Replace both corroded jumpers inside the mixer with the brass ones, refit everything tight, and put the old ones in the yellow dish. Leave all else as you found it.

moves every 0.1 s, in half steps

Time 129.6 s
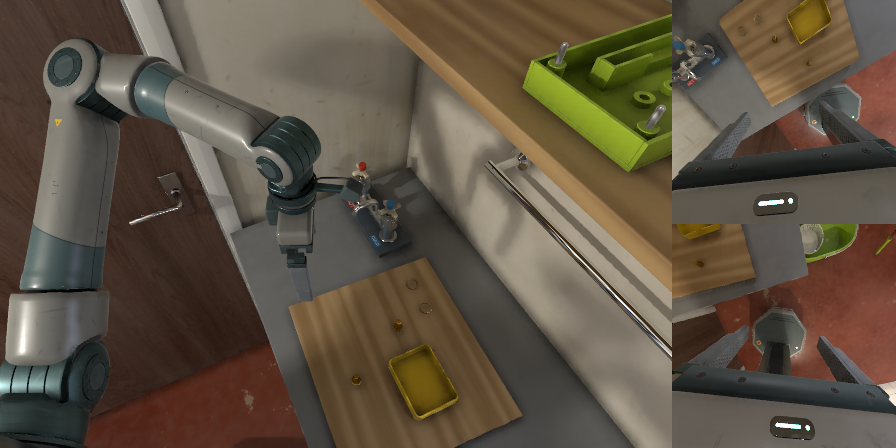C552 R468658239500600500500500400128e494606160 L479658353500600500501500400128e403587390

R498498497 L498498497
B500501495
B501502482
B502504466
B504505451
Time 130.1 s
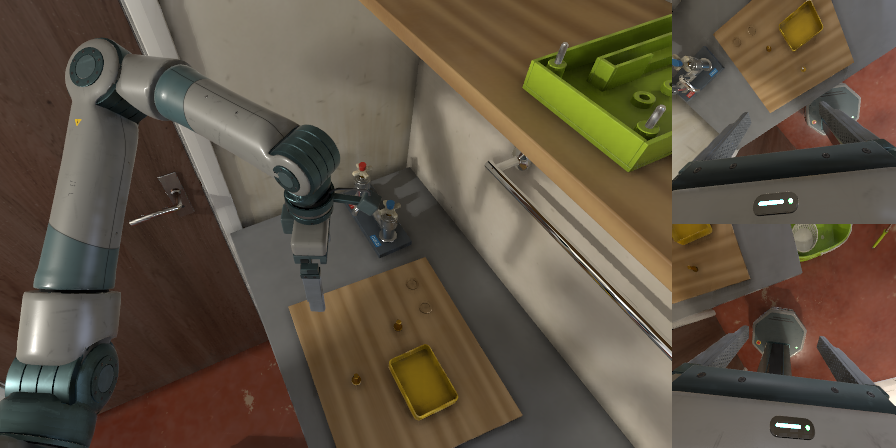C552 R468658234500600500493500400128e490606155 L488658346500600500493500400128e411587389

B505507441
R499500498 B505508435
B504507433
B504506437
L494496499 B504506447
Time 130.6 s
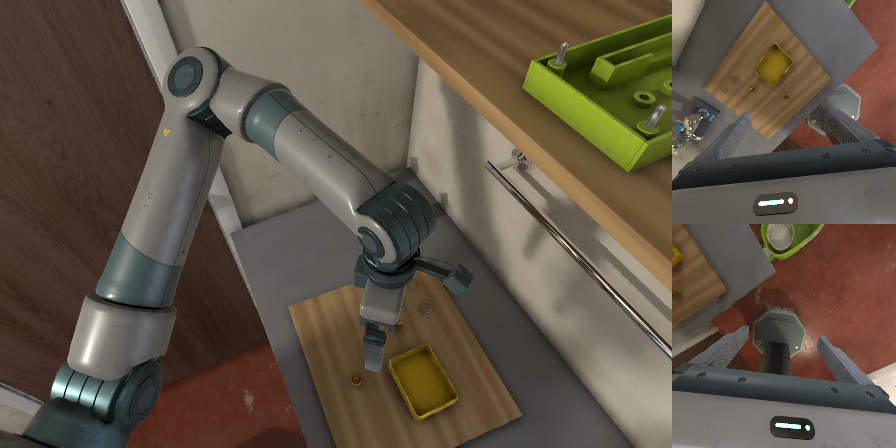C552 R467658216500600500470500405128e470606134 L513658320500600500470500405128e449587380

B503505460
B502503476
hold
hold
hold
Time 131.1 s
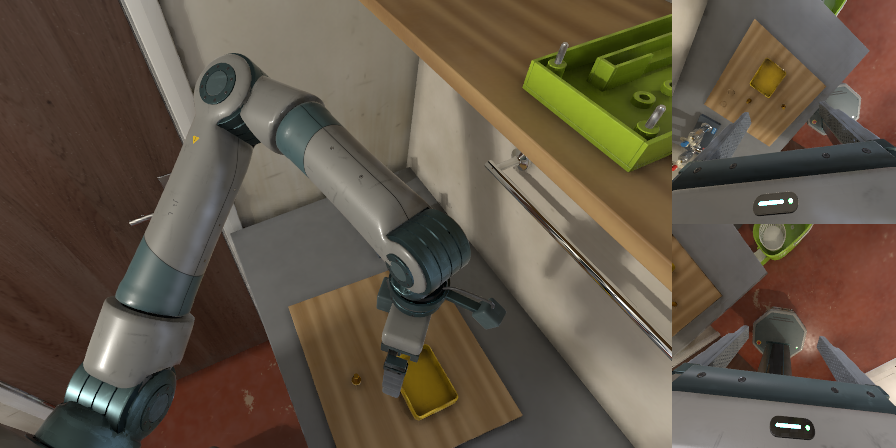C552 R467658212500600500464500407128e463605129 L519658313500600500464500407128e461587376

hold
hold
hold
hold
hold
L497522499500492500500
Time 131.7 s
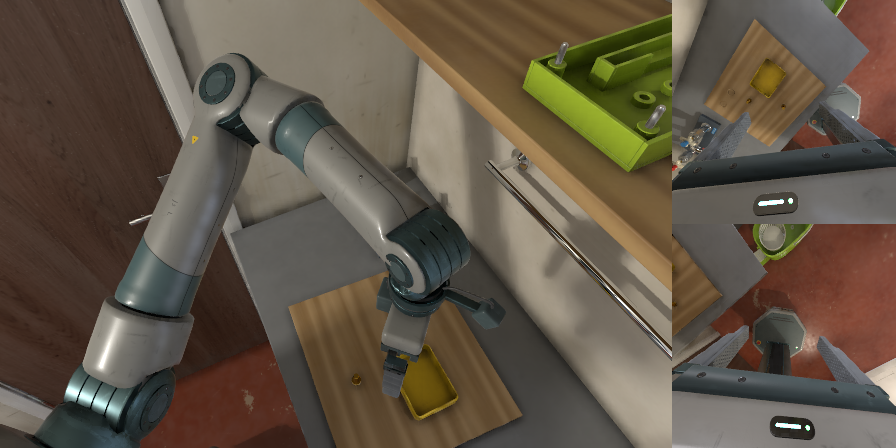C552 R467658212500600500464500407128e463606129 L519658313500600500464500407128e461587376

L498548504500482500500
L495572526500476500500
L494578555500474500500
L494562589500472500500
L493540613502472499500e447564554
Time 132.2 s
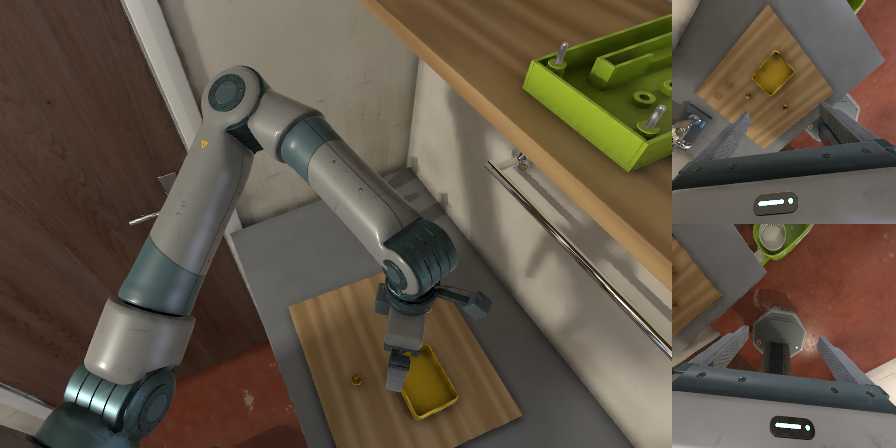C552 R467658212500600500464500407128e463606129 L518671321499600499480499402128e459597382

L493524625502474499500e431540545
L492518630502474499500e424516533
L490514631502474499500
L491514633503472501500
L492516635503472501500
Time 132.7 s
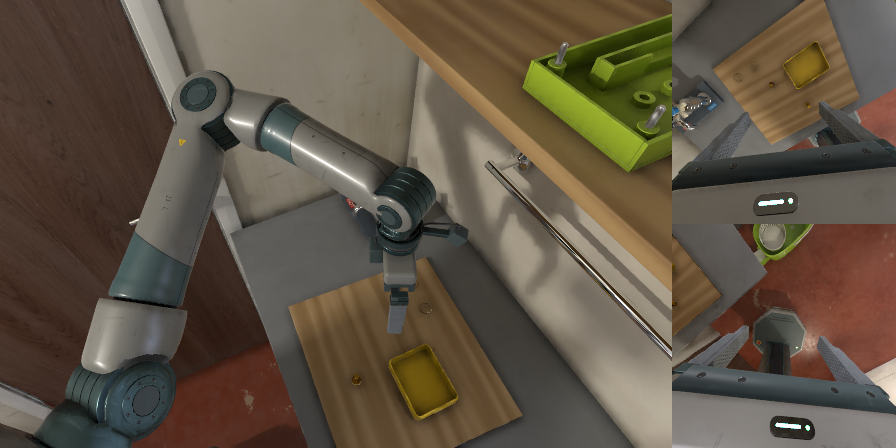C552 R467658212500600500464500407128e463606128 L517676348500600499499499400128e443602390

L493516636503472501500
L491516637504474500500
L490514636504474500460
L492512635503472498460
L492512635502472499460
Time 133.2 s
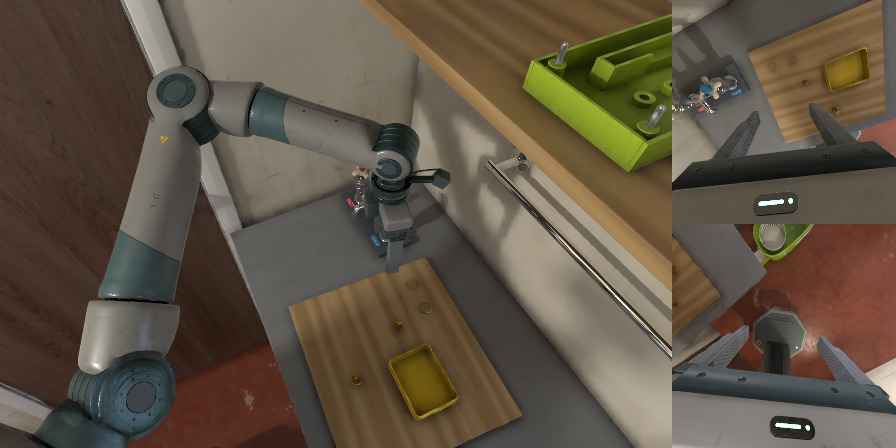C552 R467658212500600500464500407128e463606128 L517681377500600499519499402088e433601391

L492514635502472499460
L492514635503474501460
L492514635503474501482
L492514635503474501500
L492514635503482498500
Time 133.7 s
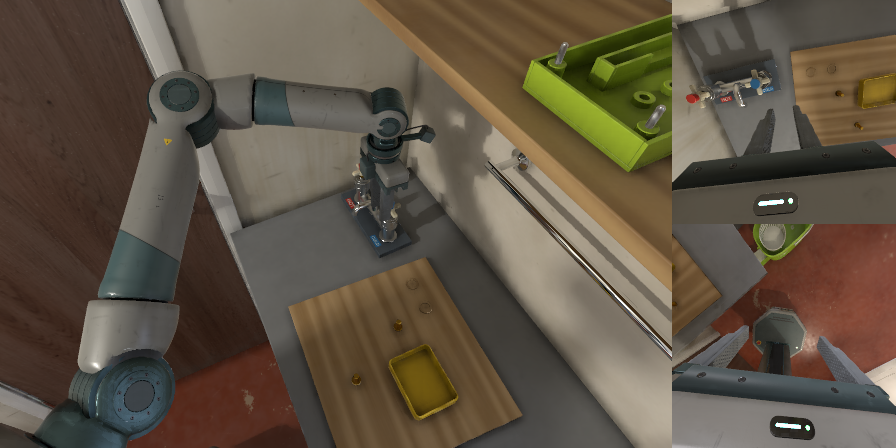C552 R467658212500600500464500407128e463606128 L516685405499600499538499408035e432604393

L494514634503490498500
L493512625
L493514610
L494518589
L495520564
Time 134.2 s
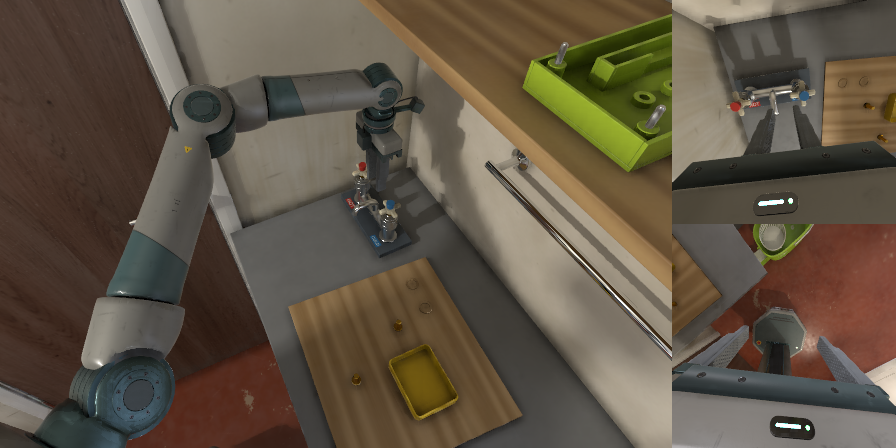C552 R467658212500600500464500407128e463606128 L515689430500600499542499409035e438612395

L496514538
hold
hold
hold
hold
hold
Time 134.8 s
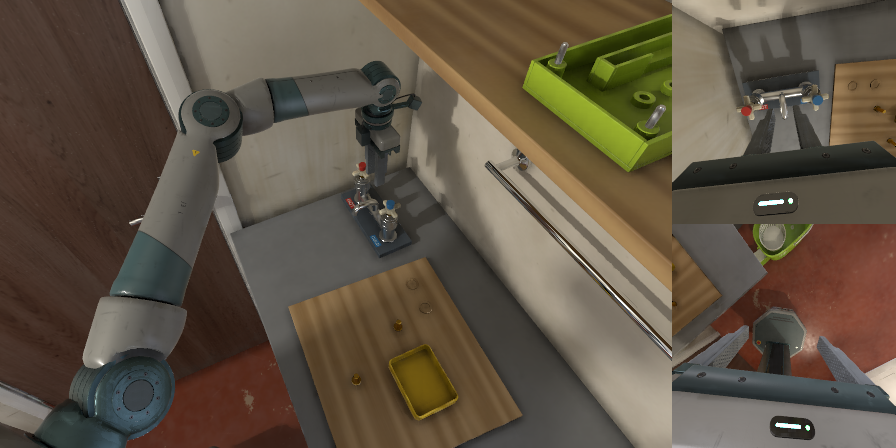C552 R467658212500600500464500407128e463606128 L515691435500600500542500409035e439614395

hold
hold
L496494498
hold
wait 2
L494526501
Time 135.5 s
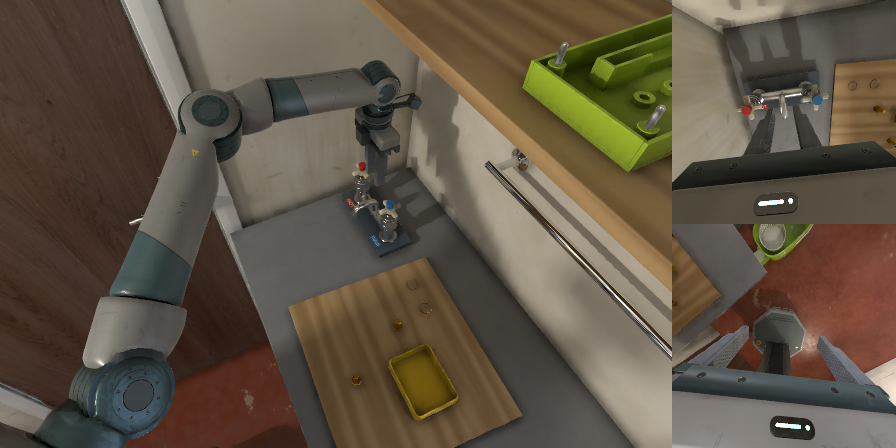C552 R467658212500600500464500407128e463606128 L515691435500600500542500409035e439614395

L490556504500498500500
L490580504
L492586503
L496586500
L497584499
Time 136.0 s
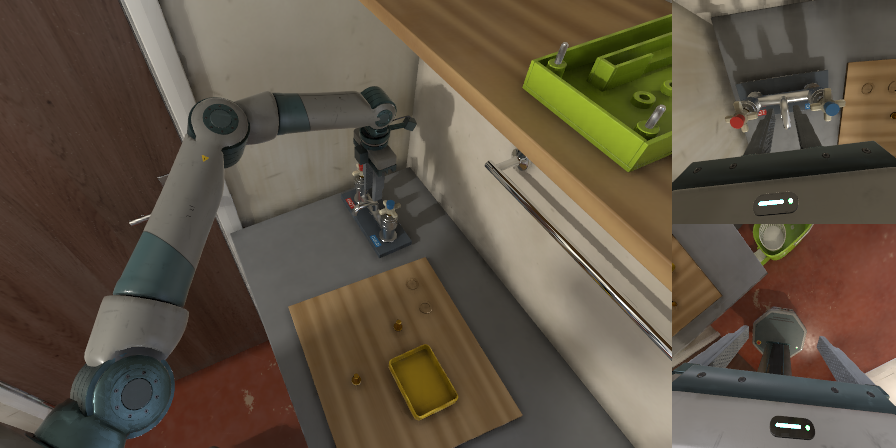C552 R467658212500600500464500407128e463606128 L514708436500600500543500410035e440619396

L496576498
L496566498
L496552498
L497540499
L497522499
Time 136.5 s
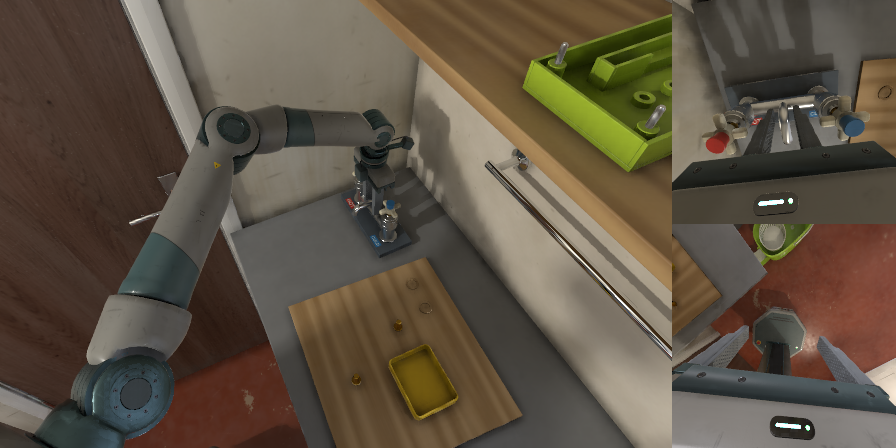C552 R467658212500600500464500407128e463606128 L513721436500600500543500410035e443624396

hold
hold
L499498498500500500466
hold
hold
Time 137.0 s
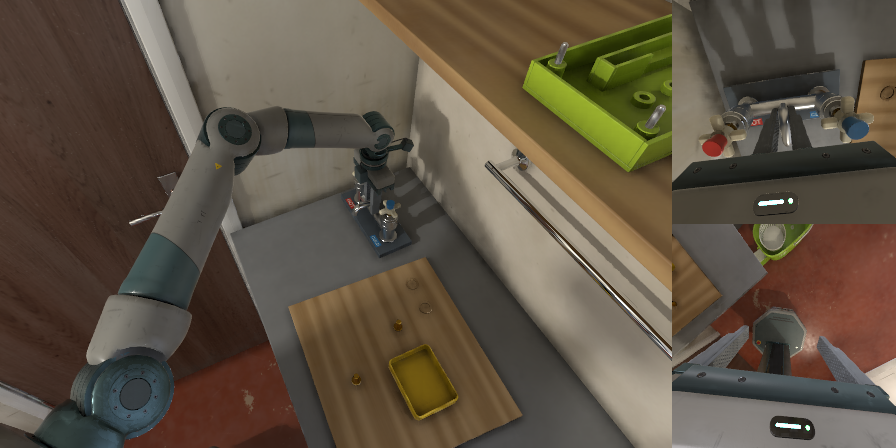C552 R467658212500600500464500407128e463606128 L513722436500600500543500410018e444624396

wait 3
L499488498
L501480494
L505478485
L508478476
L512478467
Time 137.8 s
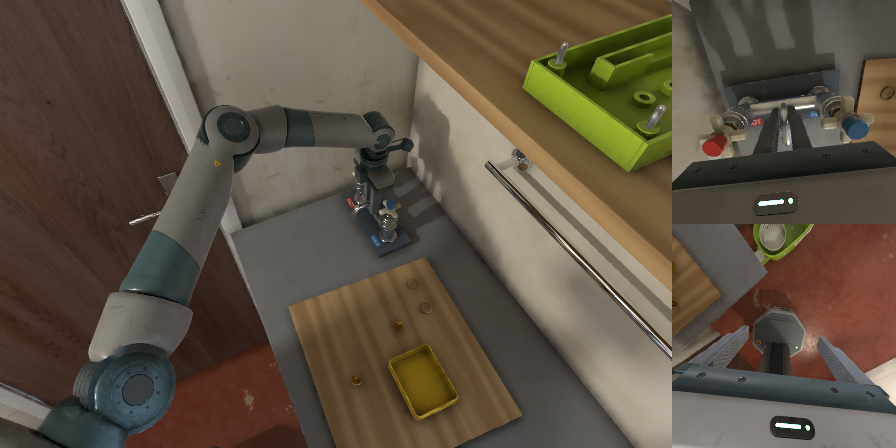C552 R467658213500600500464499407128e463606128 L513722436500600500543500410018e443623397

L517478459
L520478452
L524478447
L523480450
L525482454
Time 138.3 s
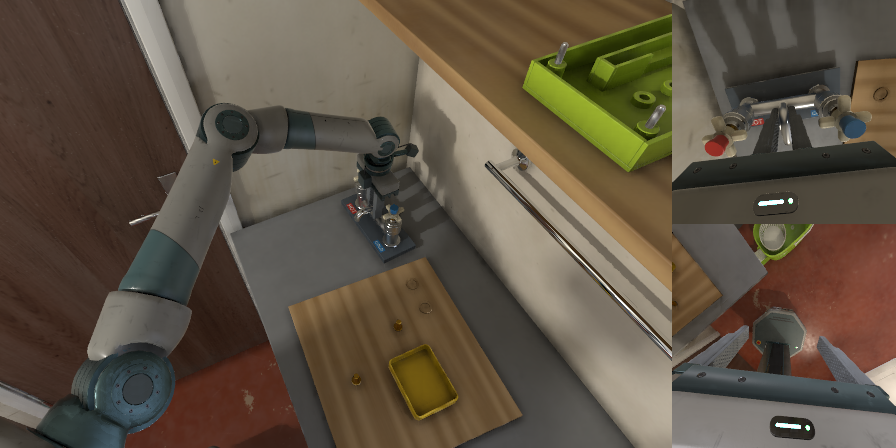C552 R467658213500600500464500407128e462606128 L515721431498600502544503410018e443622396

L521482461
L515484472
L508494483
L504502491
L505504492
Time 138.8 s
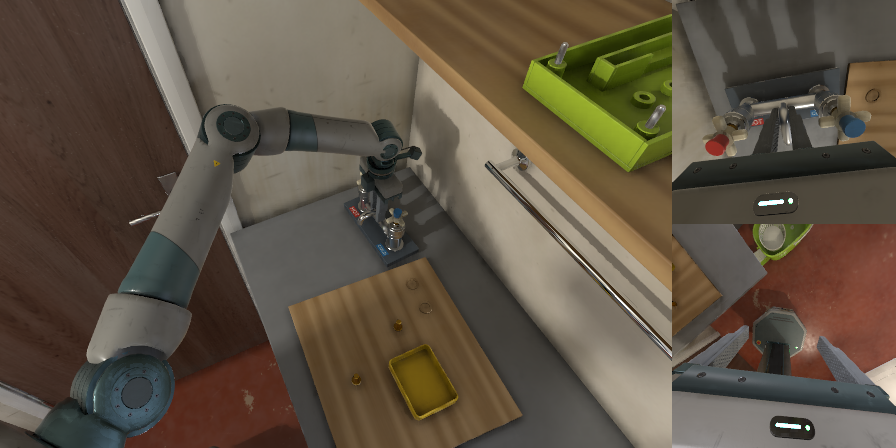C552 R466658212500600500464500407128e462606128 L517721429499600501544502410018e444623396

hold
hold
hold
L505504492496502498516
L505504492
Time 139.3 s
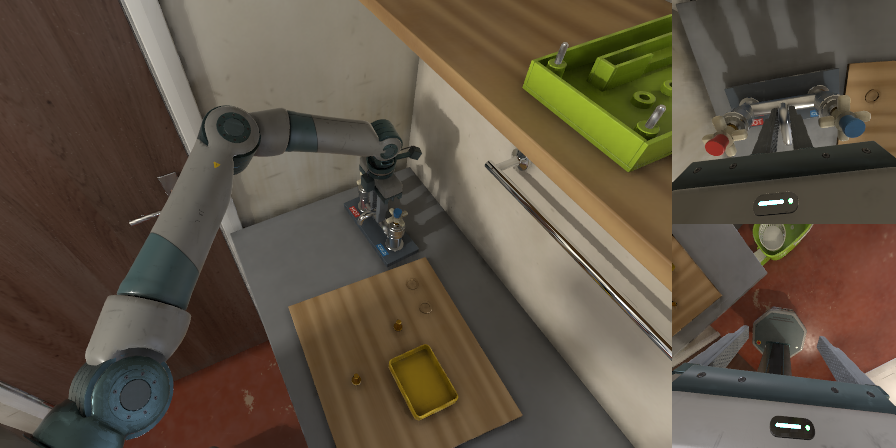C552 R467658212500600500464500407128e463606128 L517722428499600501544501410034e444623396

hold
L499498498499502498500
L496486498
L496472498
L496458498
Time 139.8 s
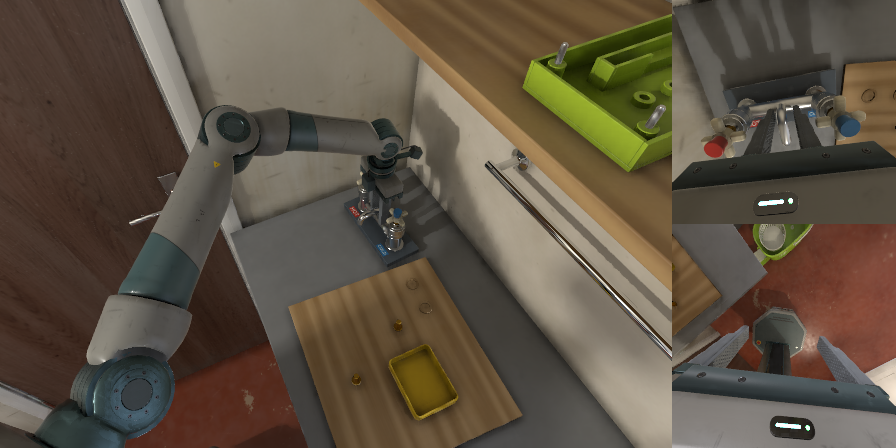C552 R467658212500600500464500407128e463606128 L518720428500600500543500410034e444623396

L497452499
L497450499
L497450499
L496450498
L497450499
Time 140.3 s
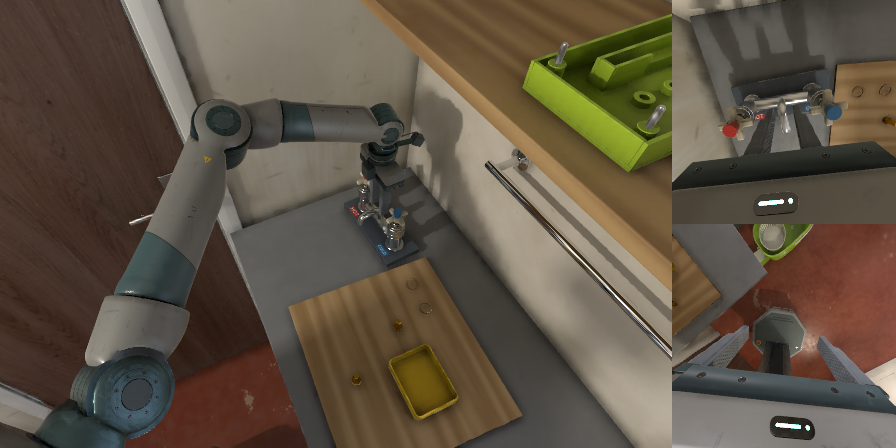C552 R467658212500600500464500407128e463606128 L517710428500600500543500410034e441620396

L497450499e500482496
L497450499
L496450498
L496450498
L496448500500524500500
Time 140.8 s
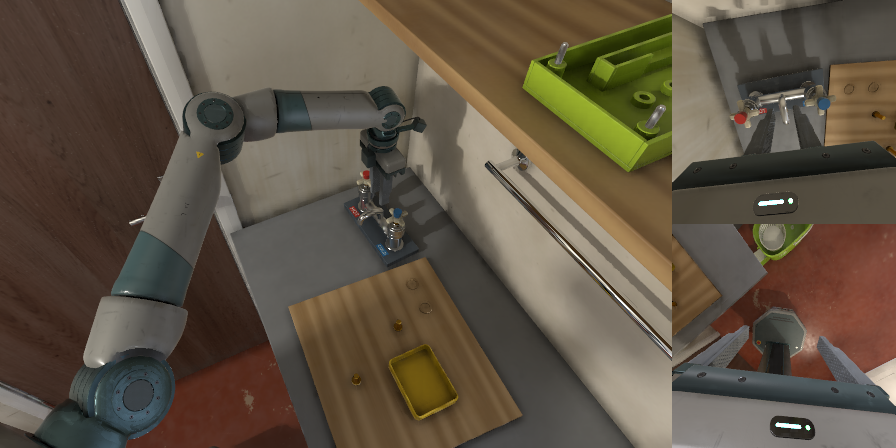C552 R467658212500600500464500407128e463606128 L517700428500600500543500410034e440615395

L495450503500566500500
L494454509500602500532
L490460518500622500500
L488468526500628500500
L483478534500630500500
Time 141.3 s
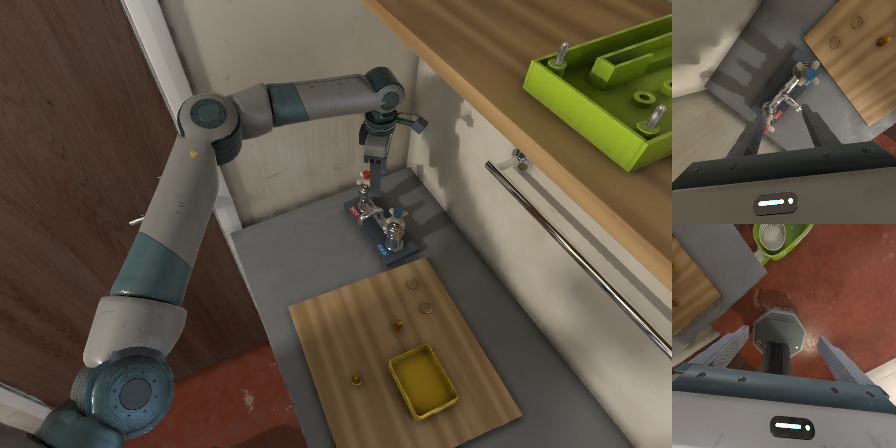C552 R467658212500600500464500407128e463606128 L516691431500600500467500405066e438616396

L483486537500628500500
L480492540500626500500
L480496540500626500500
L482498542502626499500
L480500540502626499500
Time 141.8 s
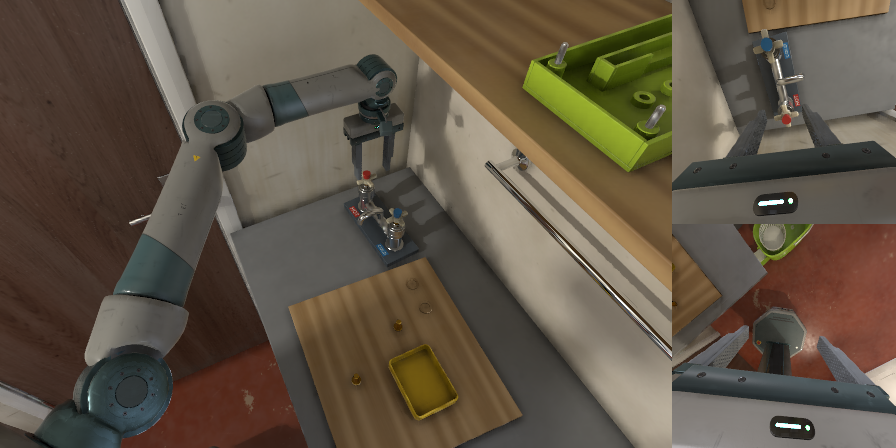C552 R467658212500600500464500407128e463606128 L513691440500600499404500471066e439621397

L480504540502626499500
L483506537502616499500
L487504525502580499500
L493500511500542500500
hold
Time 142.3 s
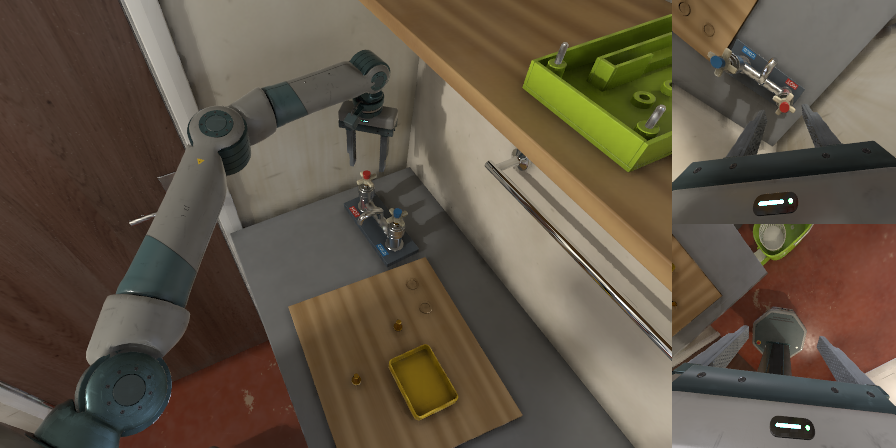C552 R467658212500600500464500407128e463606128 L510692446500600499406500533066e440624397

hold
hold
L496502498
L495530496502498499500
L493562497
L493586497500496500500
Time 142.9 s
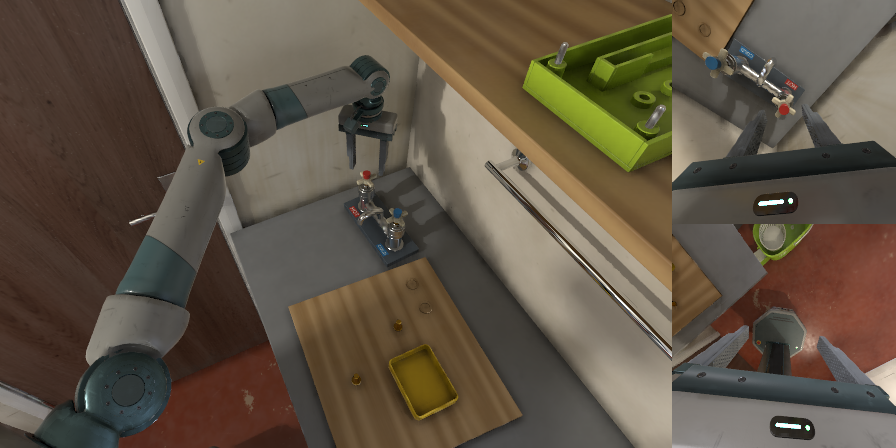C552 R467658212500600500464500407128e463606128 L510696446500600500406500533066e440625397

L496592498500496500500
L498582497500496500500
L496570498
L496552498502496499500
L497540499
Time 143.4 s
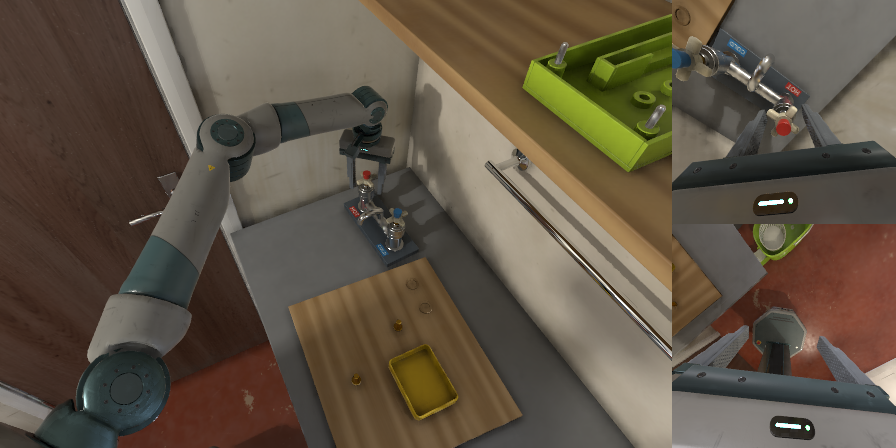C552 R467658212500600500464500407128e463606128 L510714446500600500405500530066e441629398

L497522499
hold
L497500499
L497498499500500500460
L497496499500500500460
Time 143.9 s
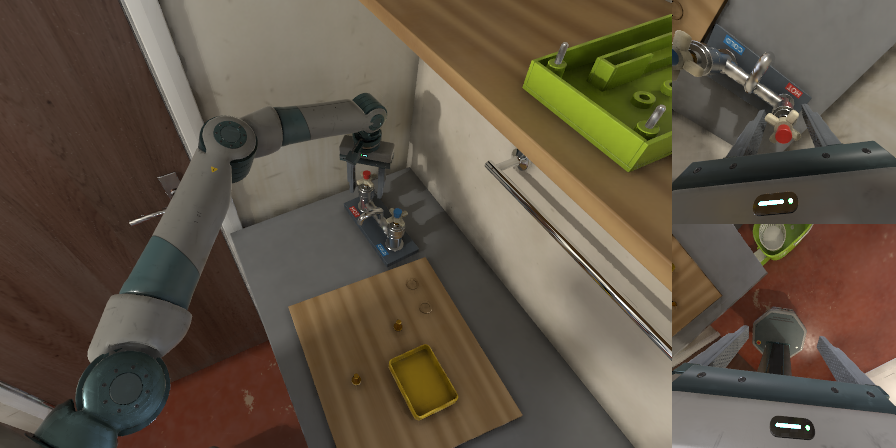C552 R467658212500600500464500407128e463606128 L510717446500600500404500529065e441630398

L496496498500500500460
L496496498500500500490
L496496498500500500490
L496496498500500500490
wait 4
L496496498500454500500
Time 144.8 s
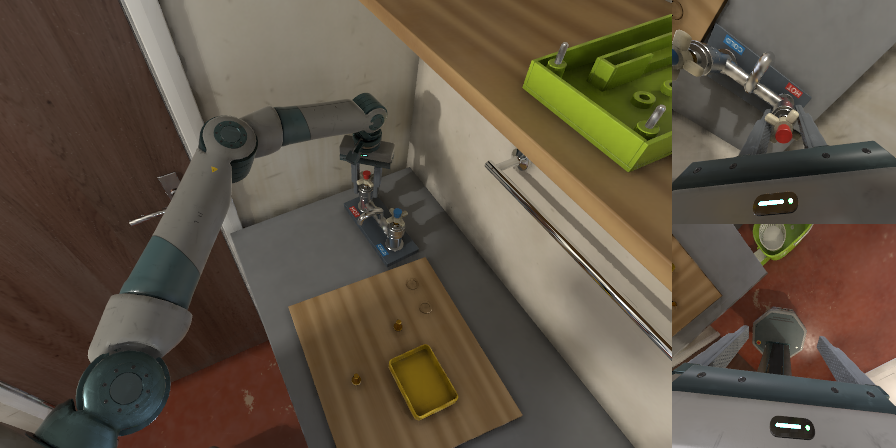C552 R467658212500600500464500407128e463606128 L510717446500600500404500529044e441630398

L496496498500406500500
L496496498500370500500
L496496498500360500500
L496496498500358500500
L496496498500358500500
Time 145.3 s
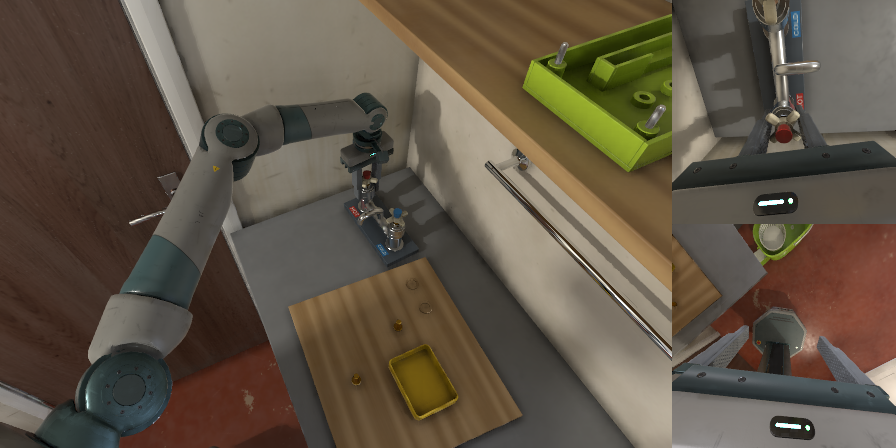C552 R467658212500600500464500407128e463606128 L510717446500600500419500441044e442629397

L496496498500358500500e516490495
L496496498500358500500
L496496498502358499500
L496496498502358499500
L496496498502358499500
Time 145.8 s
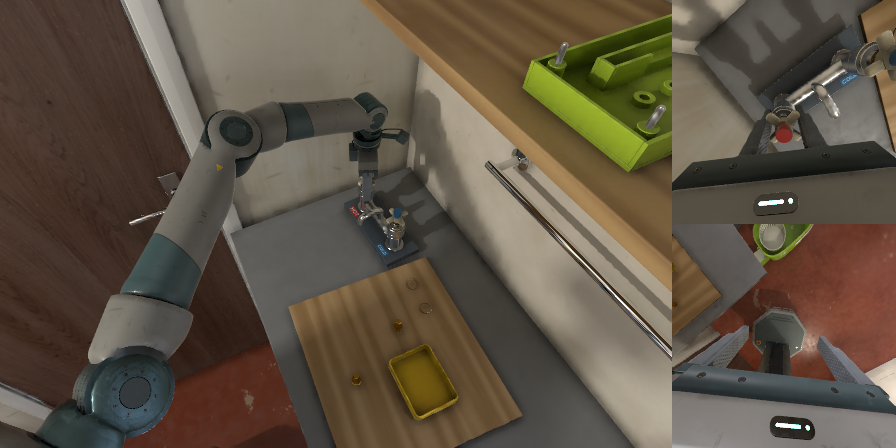C552 R467658212500600500464500407128e463606128 L510717446500600500511500401044e444626397

L496496498502358499500
L496496498502358499500
L496496498502358499500
L496496498502358499500
L496496498500358500500
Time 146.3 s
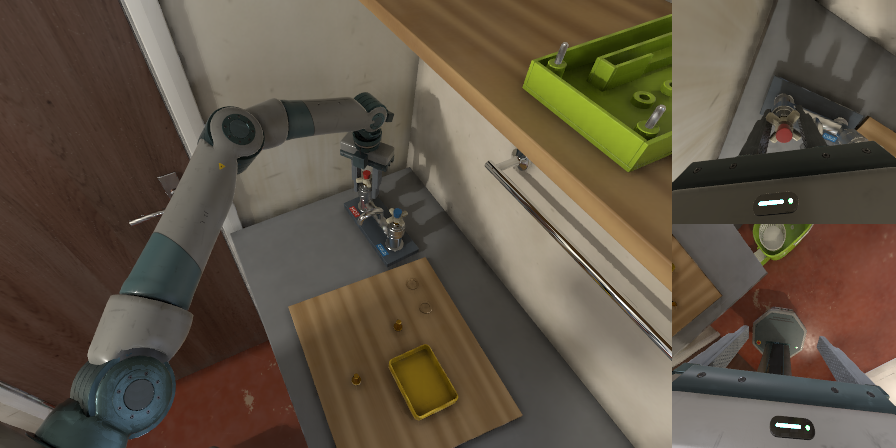C552 R467658212500600500464500407128e463606128 L510717446500600500591500459044e445623396

L496496498500358500500
L496496498500358500500
L496496498500358500500
L496496498500358500500
L496496498500358500500e521486492
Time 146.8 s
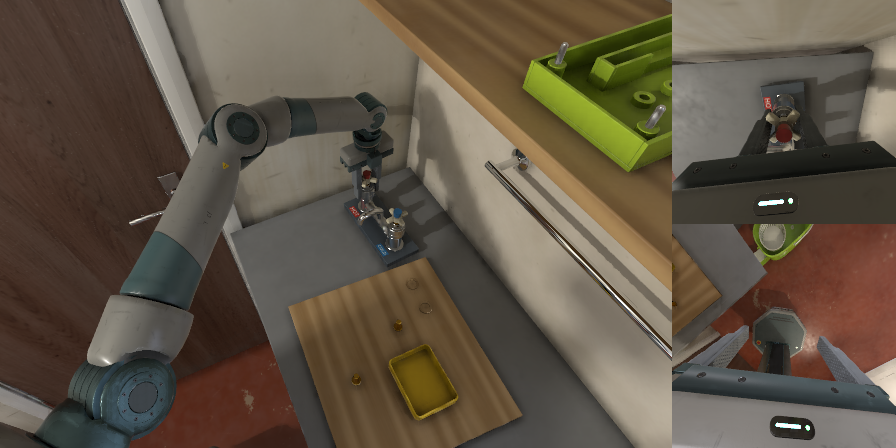C552 R467658212500600500464500407128e463606128 L510717446500600500581500558044e447621395

L496496498500360500500
L496496498500372500500
L496496498500392500500
L496496498500430500500
L496496498500464500500
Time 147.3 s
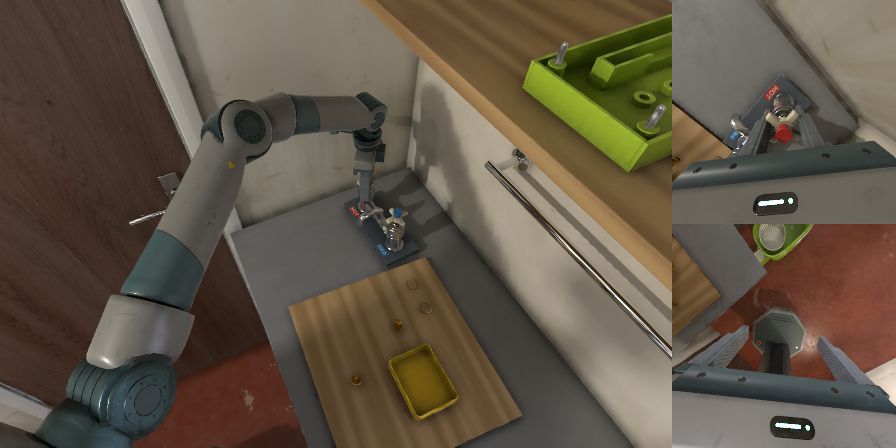C552 R467658212500600500464500407128e463606128 L510717446500600500517500599044e449618394

hold
hold
hold
L496496498500500500523
hold
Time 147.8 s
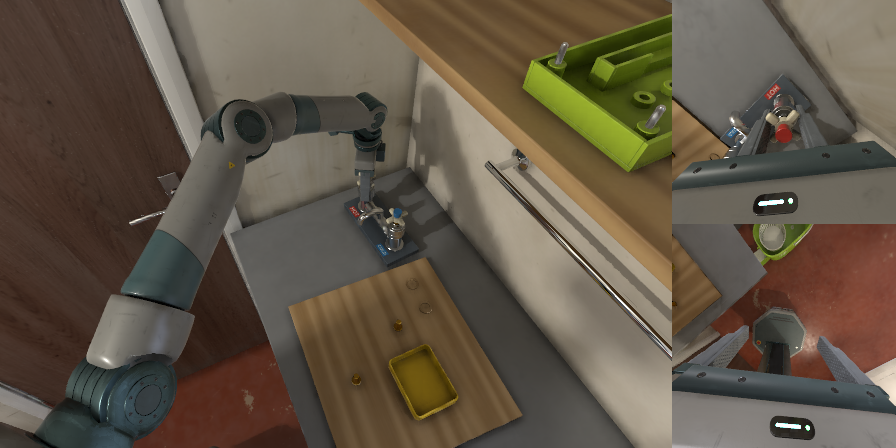C552 R467658212500600500464500407128e463606128 L510717446500600500514500599061e449618393

hold
L499498498
L499498498500506500500
L499498498500546500500
L499498498500590500500
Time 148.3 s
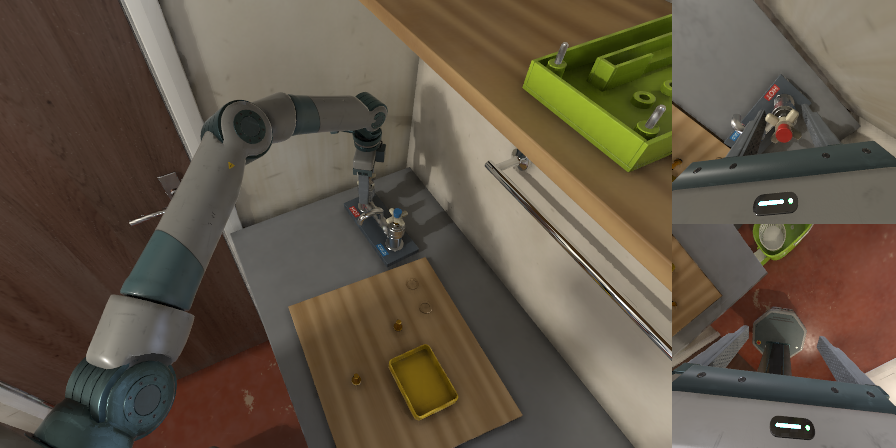C552 R467658212500600500464500407128e463606128 L510717446500600500528500596067e449618394

L497498499500622500500
L497496499500634500500
L497496499500638500500
L497498499500638500500
L496498498500640500500
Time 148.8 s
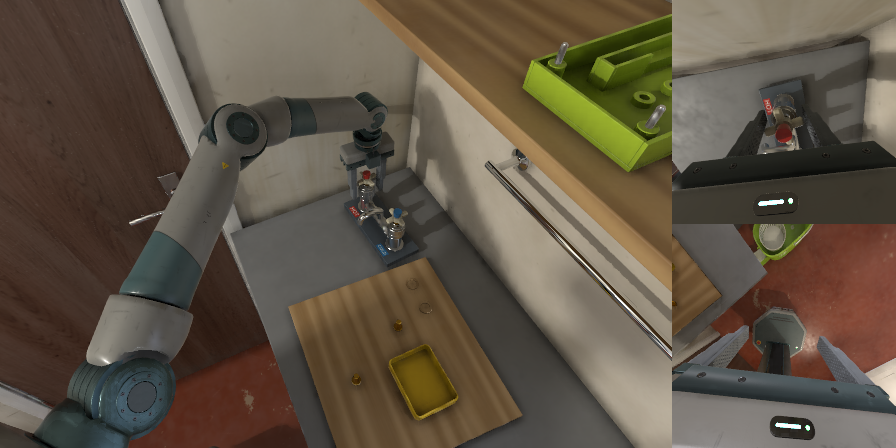C552 R467658212500600500464500407128e463606128 L510717446500600500596500529067e447621395

L496498498500640500500
L496498498500640500500
L497496499500638500500
L499496498500638500500
L497498499500638500500
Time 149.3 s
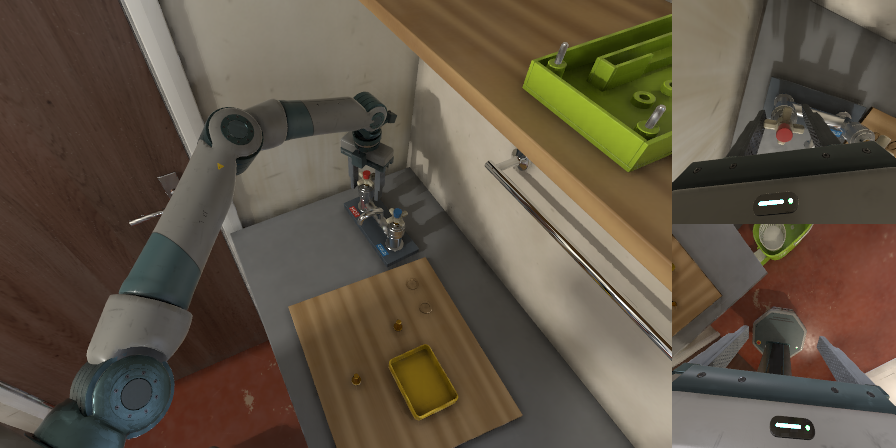C552 R467658212500600500464500407128e463606128 L510716446500600500574500433067e444624396

L499498498500640500500
L497498499500640500500
L496496498500640500500
L497498499502638499500
L497496499502638499500
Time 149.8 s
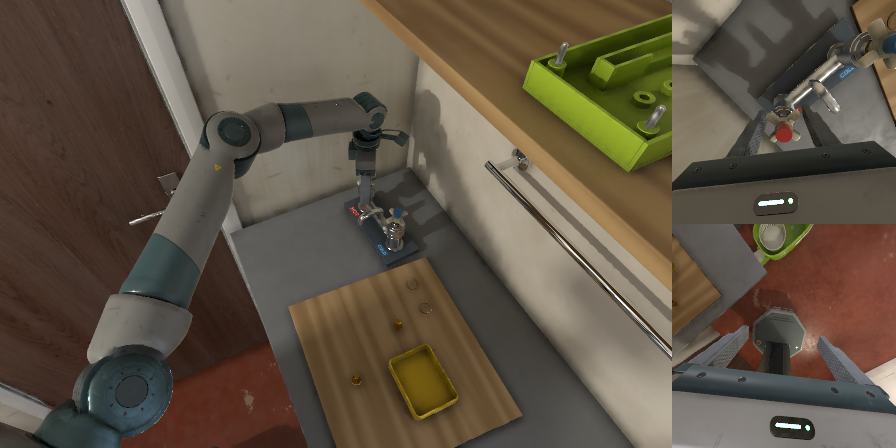C552 R467658212500600500464500407128e463606128 L510717446500600500480500402067e443627397

L497496499502638499500
L496496498501640502500
L496498498501640502500
L499498498500640500500
L497498499500634500500
